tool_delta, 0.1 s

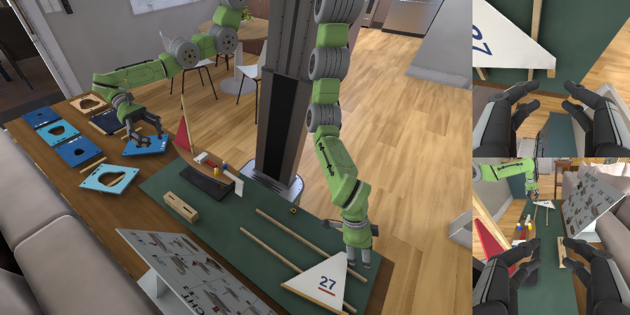R -287 478 592, 67 48 -56, -63 -3 -78, 36, tips 18 -26 147, 18 26 147, -18 26 146, -18 -26 147. L 364 662 273, 38 91 -18, 43 0 90, 38, tips 19 27 147, 18 -27 147, -18 -26 147, -18 26 147. Base. Camera 1452, 0 70 72, 100 1 0

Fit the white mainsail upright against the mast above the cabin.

R500500500500500500499t500500500i500500500m500500500r500501500 L502500503500500500497t500497500i500502500m500502500r500498500 B500500500
